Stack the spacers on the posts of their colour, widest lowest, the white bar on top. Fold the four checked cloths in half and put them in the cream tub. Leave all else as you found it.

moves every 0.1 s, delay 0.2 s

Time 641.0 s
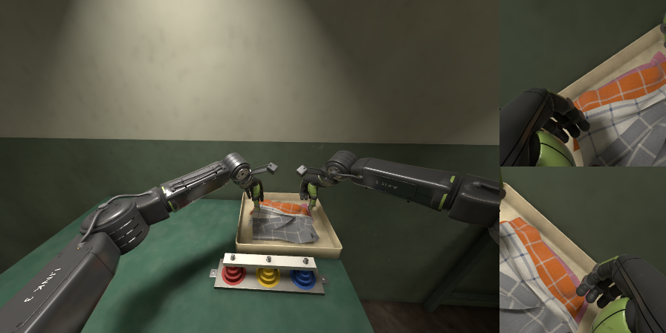C526 R558593379495600497491502600044t515517624i521577625m504577625r487577622l472579609e605539293 L512596382521597490480494402040t515481624i521426625m504425625r487425621l473423609e436559316

R504496497501500501500t500487500i500513500m500513500r500513500l500512499 L502500498502500500500t500510500i500490500m500490500r500490500l500493500
R508494495501500502500 L504501497503499500500
R512491494501499502500i500507500m500507500 L507501496504498501500l500496500
R514490493501499503500 L510501495504497501500r500498500l500497500
R517488492501499503500 L511503495505497501500l500497500
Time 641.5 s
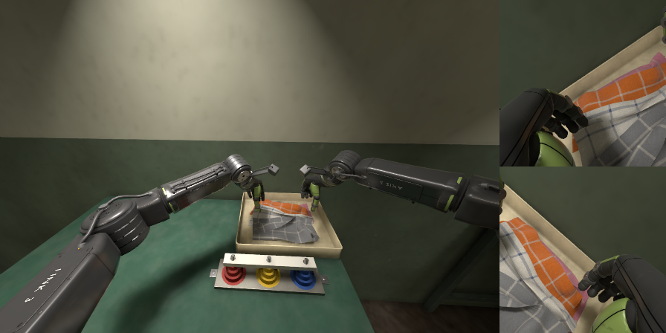C526 R560592378493600498491501600067t515506624i521589625m504589625r487589622l472590608e609539290 L513596382521598494481498402058t515490624i521416625m504416625r487416621l473416609e437560316

R518487491502499503500 L511504495506497502500
R520486490502499504500 L512504494507496502500e508498501
R522486489502499504500 L514503494507496502500
R523485488502499504500 L515504494507496502500
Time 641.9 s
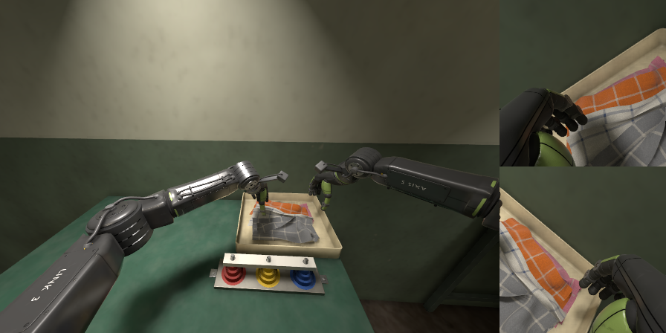C526 R568587375489599501489498599070t515505624i521590625m504589625r487590622l472591608e615539283 L518598380518598502485505401060t515491624i521416625m504416625r487415622l472413609e439560316

R523485488502499504500e515500480 L515505494507496502500
R522484486502499504500 L515506494508496502500
R520484483502499505500 L514506495508495502500
R519484480501499505500 L514507496508495502500
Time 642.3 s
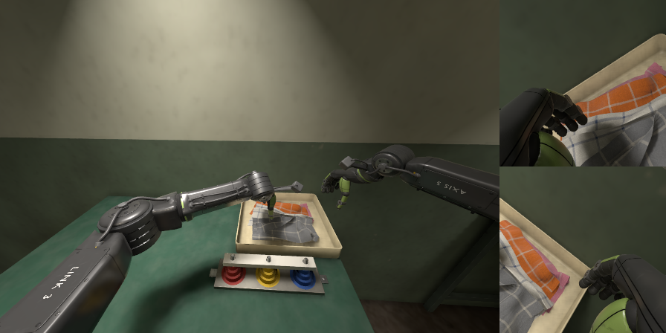C526 R578581370482598504488494599070t515505624i521590625m504589625r487590622l472591608e622540274 L525600379515598514491515402060t515491624i521416625m504416625r487415622l472413609e445561317

R517485478501499504500 L514508497508496502500
R515486477502499504500 L513509498507496502500
R513486478502499504500 L511510498507496502500
R512487480502499504500 L510510499507496502500
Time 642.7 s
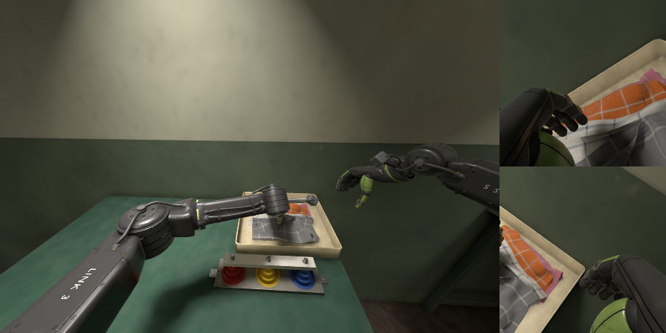C526 R587574361475597506487490599070t515505624i521590625m504589625r487590622l472591608e628543264 L532604378510596527498528404060t515491624i521416625m504416625r487415622l472413609e453563316

R511488481501499504500 L509509500506496502500
R511489483501499503500 L508508500505497501500
R509490485501499502500 L507507499505497501500
R507491487501499502500 L505505499505498501500e511511496
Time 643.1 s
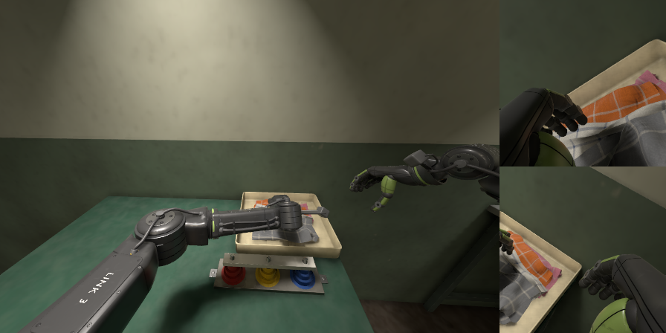C526 R591570354470595508486487598070t515505624i521590625m504589625r487590622l472591608e632545255 L535608379506593536502535407060t515491624i521416625m504416625r487415622l472413609e460566315

R505493489500499502500 L504503499504499501500e511511497
R503496494500500501500 L501502500e507507498
R500498498
hold
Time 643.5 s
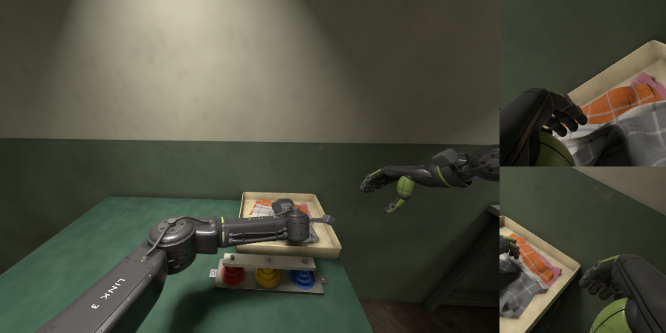C526 R594567349467594509486485598070t515505624i521590625m504589625r487590622l472591608e633547251 L538611379503591541504541409060t515491624i521416625m504416625r487415622l472413609e463570314

hold
hold
L499499501
L499499503500499500500
L499500504
